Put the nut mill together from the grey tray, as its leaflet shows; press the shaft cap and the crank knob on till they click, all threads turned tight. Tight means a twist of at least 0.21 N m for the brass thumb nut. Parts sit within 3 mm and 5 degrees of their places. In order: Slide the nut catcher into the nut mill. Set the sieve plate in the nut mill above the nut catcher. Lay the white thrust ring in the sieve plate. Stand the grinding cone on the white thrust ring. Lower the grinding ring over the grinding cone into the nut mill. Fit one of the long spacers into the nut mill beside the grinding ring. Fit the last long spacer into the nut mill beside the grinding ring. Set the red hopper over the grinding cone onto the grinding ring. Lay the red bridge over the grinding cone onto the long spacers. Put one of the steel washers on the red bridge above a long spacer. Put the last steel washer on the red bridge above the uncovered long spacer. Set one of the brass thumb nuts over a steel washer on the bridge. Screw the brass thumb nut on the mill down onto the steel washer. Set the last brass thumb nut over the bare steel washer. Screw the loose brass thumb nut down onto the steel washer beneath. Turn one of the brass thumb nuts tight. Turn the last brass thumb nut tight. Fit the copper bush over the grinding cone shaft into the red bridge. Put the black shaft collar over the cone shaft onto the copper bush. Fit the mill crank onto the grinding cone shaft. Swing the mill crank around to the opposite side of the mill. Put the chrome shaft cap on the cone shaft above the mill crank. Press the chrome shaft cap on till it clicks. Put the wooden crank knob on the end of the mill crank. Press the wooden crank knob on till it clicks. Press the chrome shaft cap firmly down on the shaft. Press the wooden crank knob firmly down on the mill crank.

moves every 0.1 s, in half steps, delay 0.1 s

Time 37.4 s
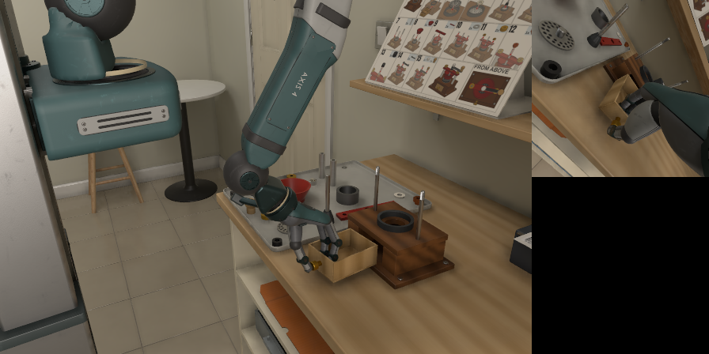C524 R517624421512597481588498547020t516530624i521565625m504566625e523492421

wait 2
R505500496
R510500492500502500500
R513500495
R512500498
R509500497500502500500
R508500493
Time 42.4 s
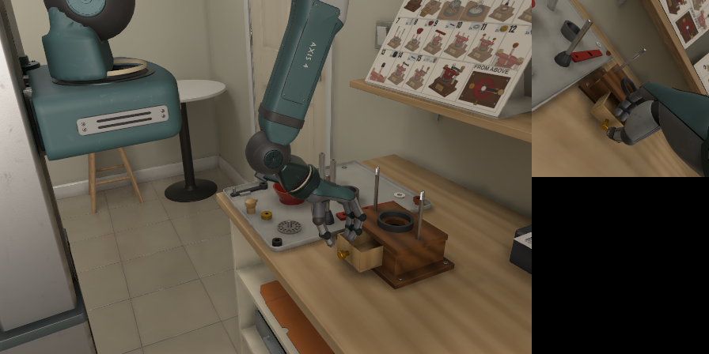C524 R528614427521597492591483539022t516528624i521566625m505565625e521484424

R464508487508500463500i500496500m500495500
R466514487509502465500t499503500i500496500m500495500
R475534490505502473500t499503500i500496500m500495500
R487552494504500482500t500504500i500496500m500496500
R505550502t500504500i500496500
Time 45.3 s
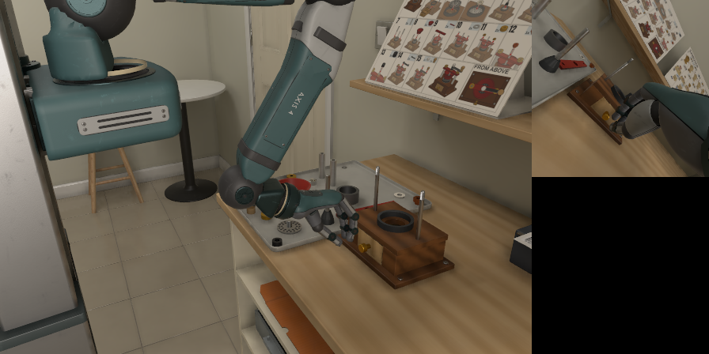C524 R530615428545589499584458535004t515537625i521556626m504557626e523500425

R500500500
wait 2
Rt500495501i501508501m500502500
Rt500480503i502524503m500515503
Rt500465501i502533502m501527503
Rt501459498i501532499m502538501
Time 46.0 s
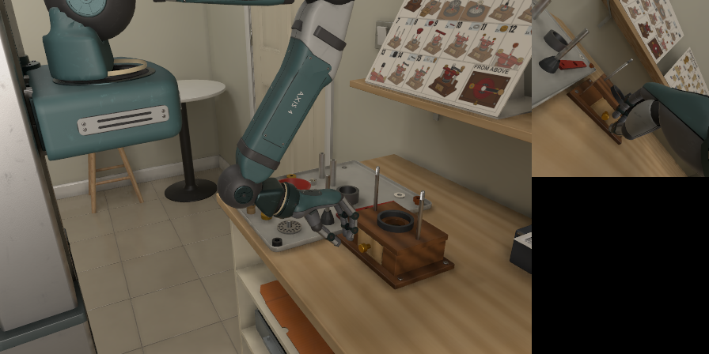C524 R530615428545589499584458535027t515526627i522572628m504565628e523500425

Rt501468496i501528495m503535497
Rt500482496
Rm501511497
hold
Ri500501500
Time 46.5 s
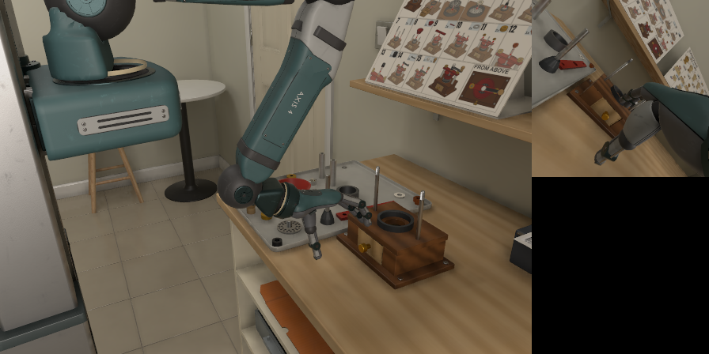C524 R530615428545589499584458535096t515488623i524606624m507606625e523500425

hold
hold
R487500524501494508500t500508501i500493501m500495500
R473498550502486518500t500518501i500484501m500487500
R464496572503482527500t500517501i500485501m500487500
R459496582500480530500t500514500i500488500m500488500
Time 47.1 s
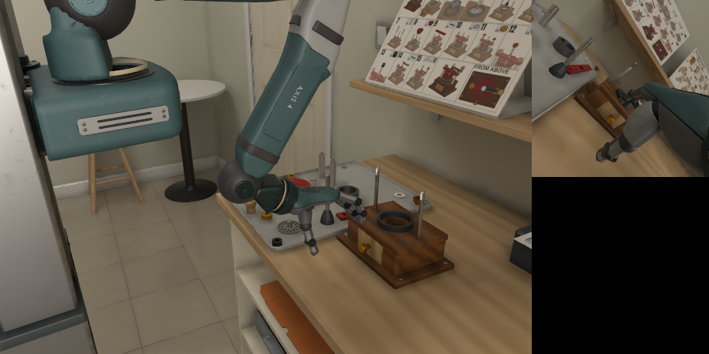C524 R526615435538593503584465540081t515500624i524594625m506598625e520494433

R457496587499478532500t500514500i500488500m500488500
R455498588496478531500t500514500i500488500m500488500
R460504584495480529500t500513500i500488500m500488500
R465512574496484525500t500510500i500488500m500488500
R476518551497490516500t500508500i500488500m500488500
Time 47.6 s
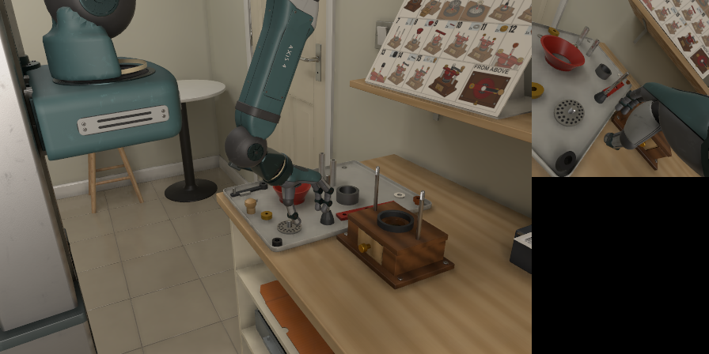C524 R515615457511599504582488556042t515520624i524576625m506579625e509481450

R485522529497494510500t500508500i500492500m500488500
R492516513t500501500i500494500m500493500
Rt500502500m500495500
Ri500499500m500499500
R501500502500500500500t501506499i500497499m500497499
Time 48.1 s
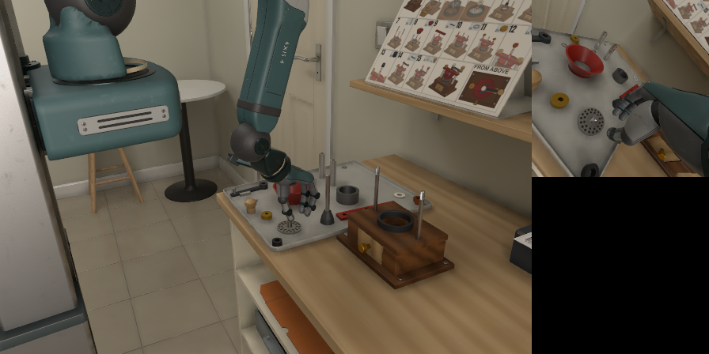C524 R512619462505600503580494559023t515527624i524565626m506566625e507483454

Rt500503500i500499500m500498500
Rt501506499i499496499m500496499
Rt500498500i500501500m500501500
Rt500499500m500501500
Rt500498501m500501501
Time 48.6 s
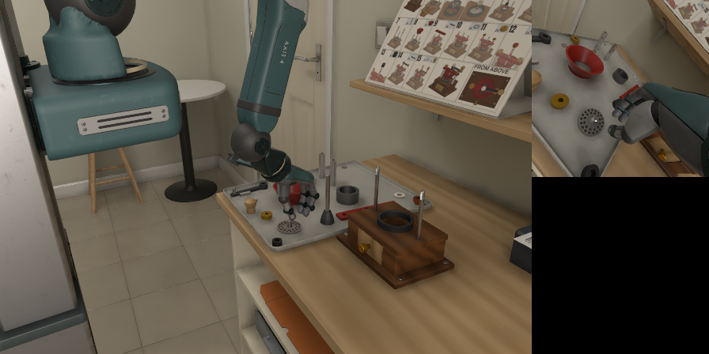C524 R512619462505600503580494560019t515530624i524564625m506564625e507483454

hold
R498500501
R488508513500494500500
R475520526500488500500
R474528528500488500500
R479532520500492500500
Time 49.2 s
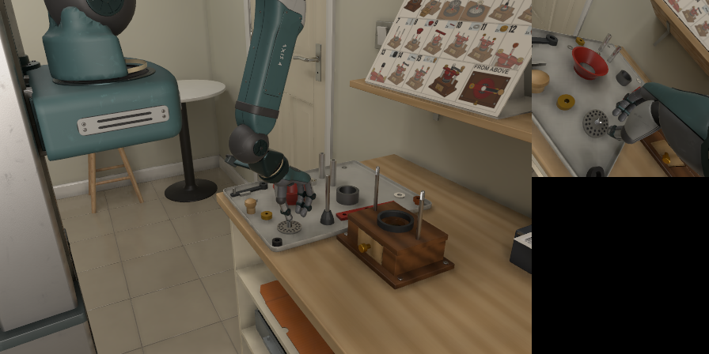C524 R509621465505600503577494564019t515530624i524564625m506564625e505486458

R491528510
R495524504
R499514503
R500504500500500500500
R500500500
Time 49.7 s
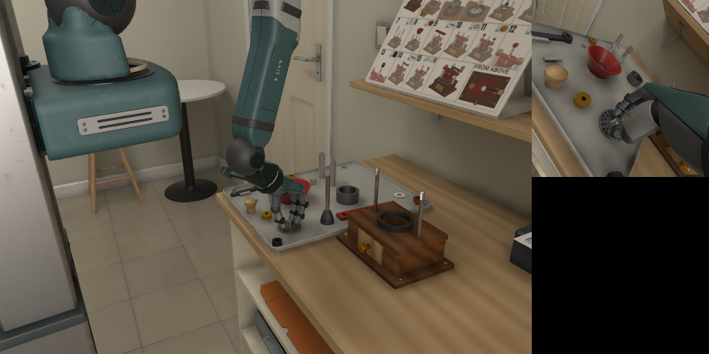C524 R507627467504600504575494566019t515530624i524564625m506564625e504491460

Rt500505500i500496500m500495500
hold
Rt500506500i500496500m500495500
Rt500505500i500496500m500494500
Rt500505500i500496500m500495500
